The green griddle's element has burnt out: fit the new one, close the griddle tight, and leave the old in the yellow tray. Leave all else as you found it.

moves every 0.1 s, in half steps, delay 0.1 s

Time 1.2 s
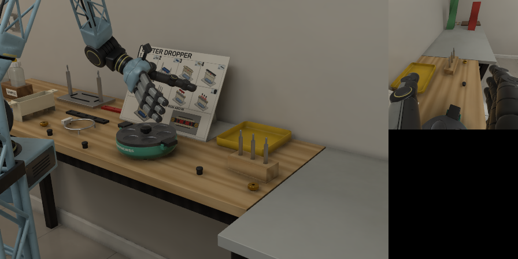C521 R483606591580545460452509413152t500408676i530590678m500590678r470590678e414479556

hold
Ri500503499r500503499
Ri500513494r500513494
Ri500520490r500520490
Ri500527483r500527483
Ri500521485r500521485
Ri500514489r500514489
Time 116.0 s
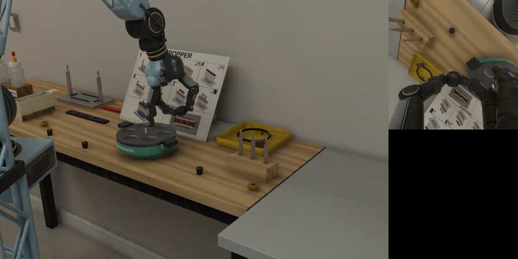C521 R484616594529594516404529503027t500474675i530595676m500524677r470594677e401470528

R448526544478444511500e549516502
R447526546479442512500e557518503
R447526546482442512500e559522506
R447526546484442513500e562524509
R446526543484444513500e565530511
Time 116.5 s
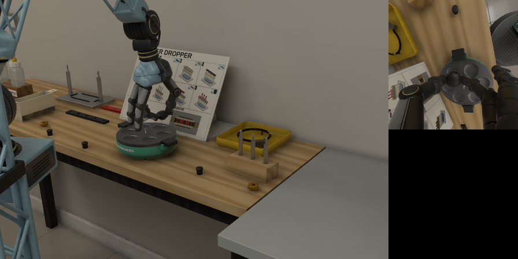C521 R468624607511599507420513442027t500474675i530595676m500524677r470594677e417476530

R450526541488446514500
R455528537490452515500
R470530526493468510500
R485530514498482506500
R492518504
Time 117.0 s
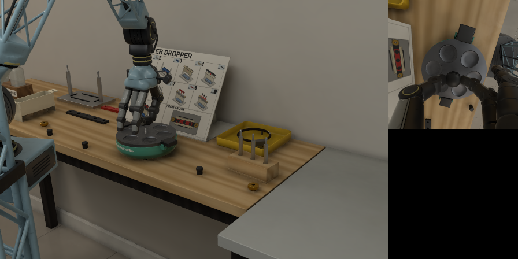C521 R458632616500600500446500416027t500474675i530595676m500524677r470594677e432484534

R497506501
R499500502500500500500
R500500500
hold
hold
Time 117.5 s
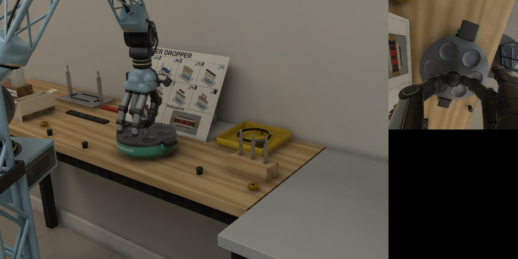C521 R457632616500600500447500415027t500474675i530595676m500524677r470594677e433484535

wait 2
R498500499
R498504499
R498508499
R500510500
R500510500
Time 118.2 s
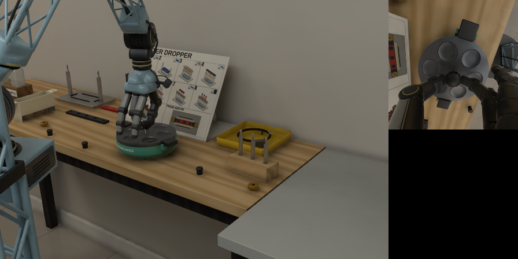C521 R457634615500600500447500415027t500474675i530595676m500524677r470594677e434484535

R500498500
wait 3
R500500500
hold
hold
R497498501
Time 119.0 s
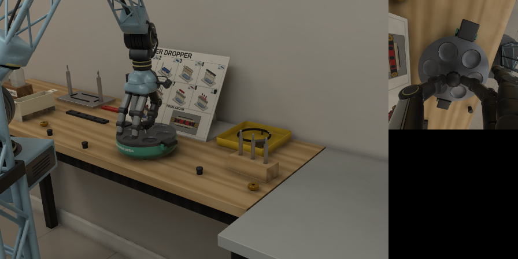C521 R457634615500600500447500415026t500474675i530595676m500524677r470594677e434485535

R496498502
hold
hold
R500504500
R500508500
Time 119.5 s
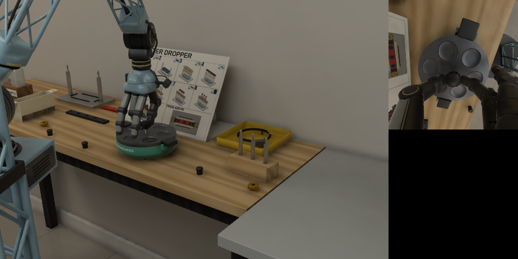C521 R457634616500600500447500415026t500474675i530595676m500524677r470594677e434485535

R500510500
R500510500
R500510500
R500510500
R500510500
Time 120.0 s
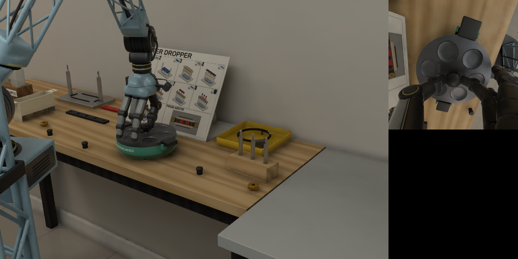C521 R457637616499600500447500415027t500474675i530595676m500524677r470594677e435486537

R500508500
R500500500
hold
hold
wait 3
R500500500500542500500
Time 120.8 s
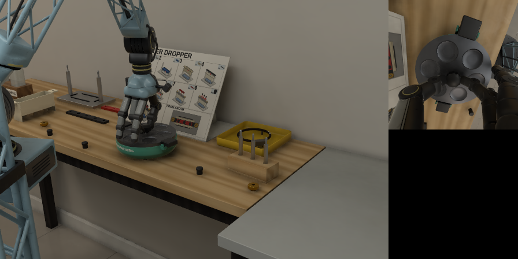C521 R457637616499600500447500415026t500474675i530595676m500524677r470594677e436486537

R500500500500584500500
R500500500498598499500
R500500500498598499500
R500500500500596500500
R498500499501596498500
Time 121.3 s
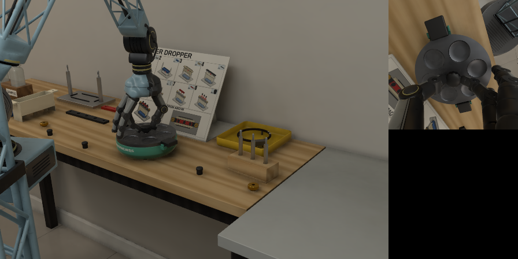C521 R457637616500600500403499478026t500474675i530595676m500524677r470594677e426482545

R498500499500594500500
R500500500500594500500
R498500499498594499500
R498500499498594499500
R498500499500594500500
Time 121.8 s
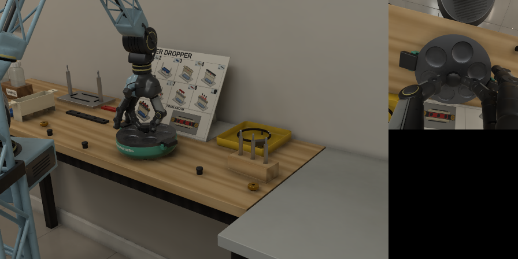C521 R457637616500600500423500563026t500474675i530595676m500524677r470594677e418479552

R498500499500592500500
R498500499500592500500
R498500499500594500500
R497500501499594502500
R497500501499594502500
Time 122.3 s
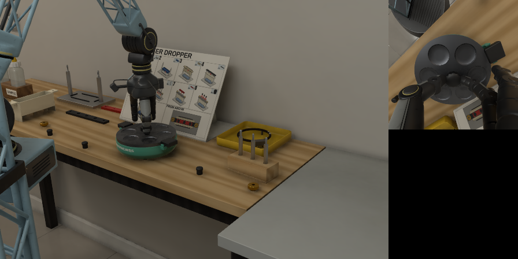C521 R457637615500600501502499600026t500474675i530595676m500524677r470594677e411478557

R497500501498594499500
R497500501498594499500
R499500502500594500500e486500517
R499500502500592500500
R499500502499592502500
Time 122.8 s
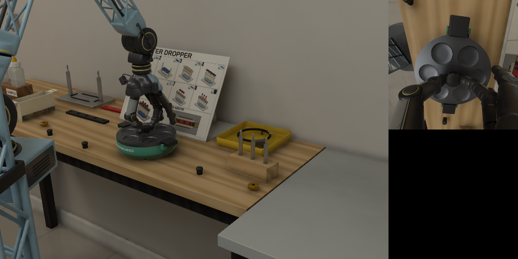C521 R457637615500600500580499560026t500474675i530595676m500524677r470594677e406478563

R499500502499594502500
R499500502500594500500
R499500502500594500500
R499500502500594500500
R500500500500594500500
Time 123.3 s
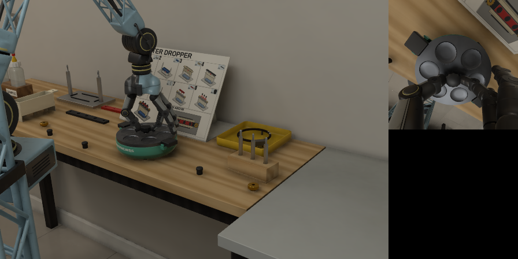C521 R457637615500600500599500483026t500474675i530595676m500524677r470594677e401478567

R500500500500594500500
R500500500499594502500
R500500500499592502500
R502500501500592500500
R500500500500594500500e482506519
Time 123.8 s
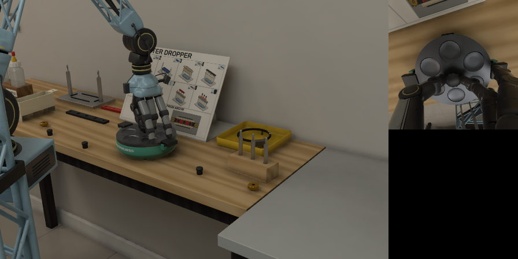C521 R457637615500600500540500408026t500474675i530595676m500524677r470594677e394479575

R500500500500594500500
R500500500500594500500
R500500500500594500500
R500500500500594500500
R501500498500596500500
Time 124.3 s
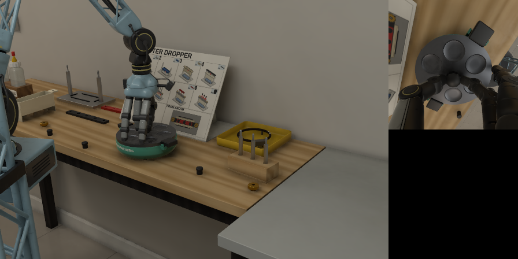C521 R457637615500600500452500412026t500474675i530595676m500524677r470594677e387481582

R501500498500574500500
R500500500500534500500
R501500498500508500500
hold
hold
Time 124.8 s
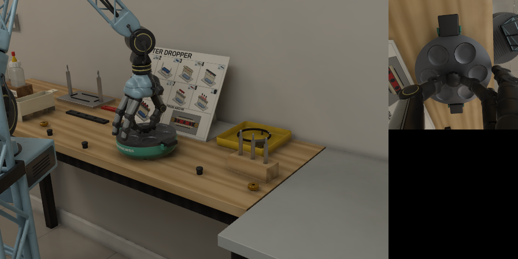C521 R457637615500600500419500441026t500474675i530595676m500524677r470594677e384483585

Rt500513496m500479493
Rt500501500m500499500
R500500500500498500500t500499500m500501500e495502504
R500500500500496500500
Rt500500499
R501500498501490498500t500499500m500500499
R500500500501456498500t500495500i500502499m500504500r500502499
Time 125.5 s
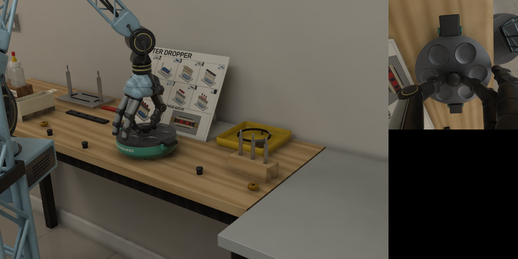C521 R457637615500600500420500440031t500472675i530595676m500526677r470594677e384483585

R500500500500420500500t500492500i500515491m500507500r500516491
R501500498500406500500t500491501i500517491m500508501r500519489
R500500500500404500500t500496501i500516490m500504501r500519488
R497498501500406500500i500515489r500516489
R500498500500408500500t500501500i500512490r500511492
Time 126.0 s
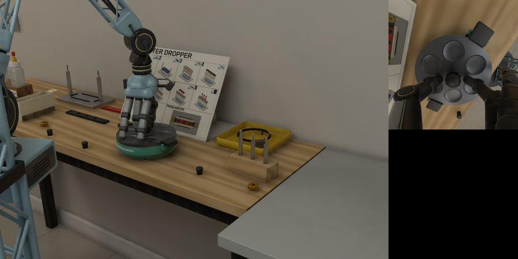C521 R457637615500600500486500401047t500463676i530613666m500534678r470614665e390480578

R500500500500408500500i500509493r500507494
R500500500502406501500i500505496
R500500500502406501500r500503497
R500498500500408500500r500503497
R500498500500408500500
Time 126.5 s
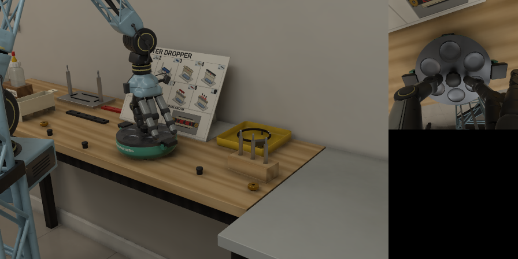C521 R457637615500600500569500428046t500464676i530624657m500534678r470621660e397479572

R500500500500408500500
R501500498502408501500r500503497
R500500500502406501500
R500498500500406500500r500503497
R500500500500408500500r500503497e524498475
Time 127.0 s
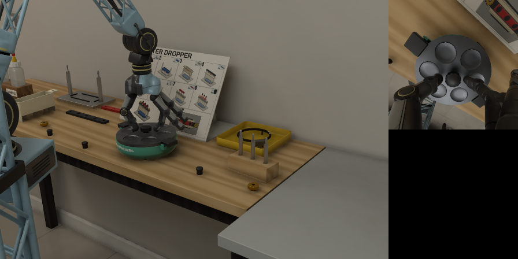C521 R457637615500600500600500510046t500464676i530624657m500534678r470619662e402478566

R500500500500408500500r500503497
R501500498500408500500r500507494
R498500499500408500500
R498500499502406501500r500508493
R500498500502406501500r500503497
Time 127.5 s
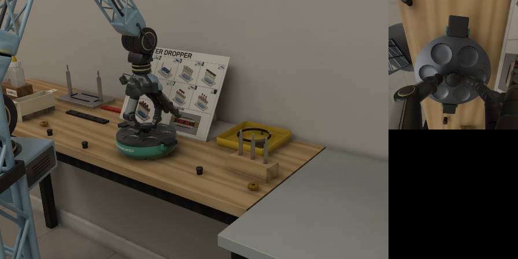C521 R457637616500600500555500584046t500464676i530624657m500534678r470623658e408478560

R502500501500408500500
R500500500500408500500
R500500500500408500500
R501498498500408500500
R500500500500406500500
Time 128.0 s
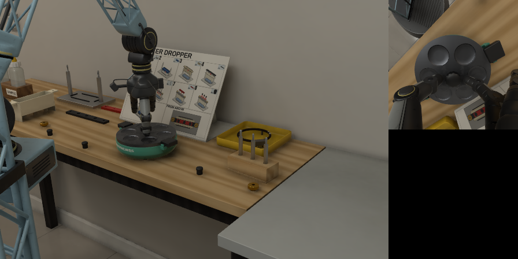C521 R457637615500600500468500595046t500464676i530624657m500534678r470625657e414479555

R500500500500406500500
R500500500500408500500
R500500500500408500500e531506473
R500500500500408500500
R501500498502408501500
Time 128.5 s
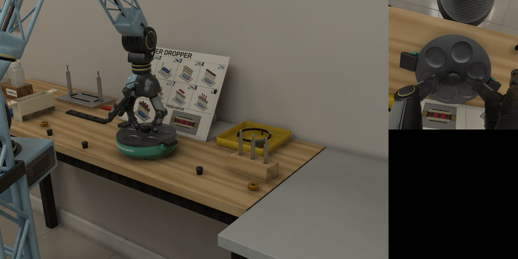C521 R457636616500600500409500542046t500464676i530624657m500534678r470625657e420480550

R500498500502406501500
R500500500500406500500
R502500501500404500500
R499500502500404500500
R500500500500404500500
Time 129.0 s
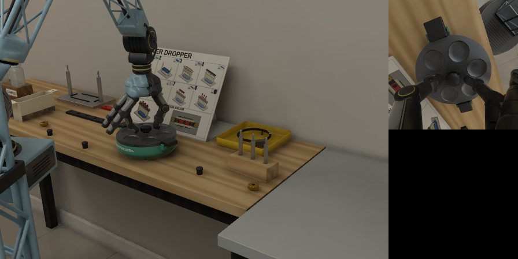C521 R457636616500600500411500454046t500464676i530624657m500534678r470625657e428482543

R500500500500426500500
R500500500502464501500
hold
hold
hold
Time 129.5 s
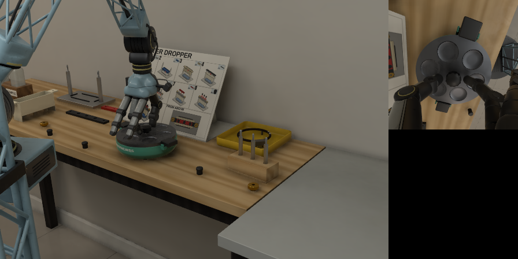C521 R457636616500600500448500415046t500464676i530624657m500534678r470625657e434485538

R500500500500502500500t500503500m500496500
R500500500500504500500t500507500m500493500
Rt500510500m500490500
R500500500500502500500t500511500m500489500
R500500500500504500500t500502499m500495498r500499501
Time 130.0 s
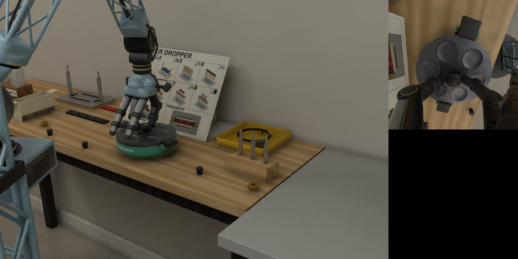C521 R457636616500600500446500416032t500472676i530624657m500527679r470625657e433485538

Rt500510496i500495504m500481492r500495505
R500500500500502500500t500520491i500493506m500466484r500493506
R500498500500510500500t500525490i500492506m500461481r500493506
R500498500500544500500i500492506r500492506
R500498500498580499500t500525490i500492506m500460481r500492506
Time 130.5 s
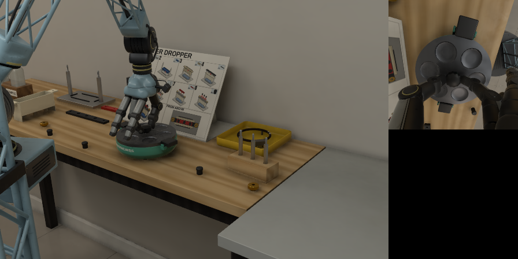C521 R457637616499600500438500421028t500473675i530617663m500525677r470618663e433485539

R500498500498596499500i500492505r500492506
R500498500500598500500i500492505r500492505
R500498500500596500500t500525490i500492505r500492505
R500498500500594500500i500492505
R500498500500594500500i500492505r500494503
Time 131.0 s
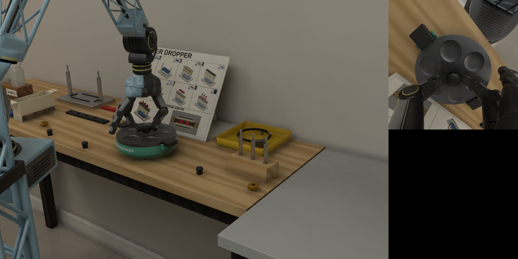C521 R457637616500600500400500500028t500473675i530605671m500525677r470606671e424481546

R500498500500592500500
R502498501498592499500i500496502m500461481r500495502
R500498500498594499500r500495502
R500498500500594500500r500495502
R502498501500592500500
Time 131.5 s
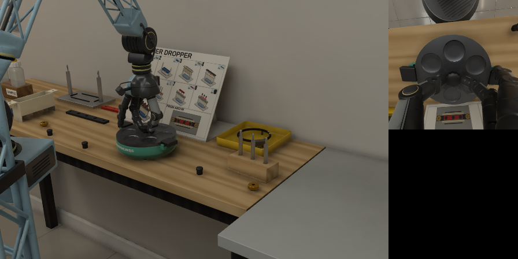C521 R457637615500600500445500584028t500473675i530597676m500525677r470597675e415479554

R502498501500592500500i500499500
R500498500500594500500
R500498500500594500500i500498500
R500498500500592500500
R500498500500592500500e484498513
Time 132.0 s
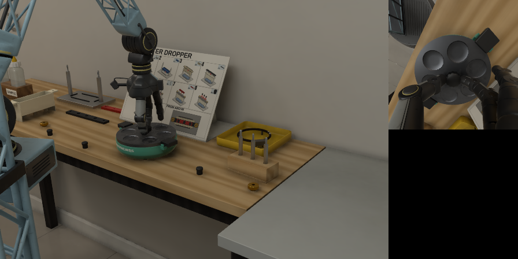C521 R457637615500600500523500597028t500473675i530595676m500525677r470595676e410478559

R500498500500594500500
R502498501499594502500
R500498500499592502500
R500498500500592500500
R500498500500594500500
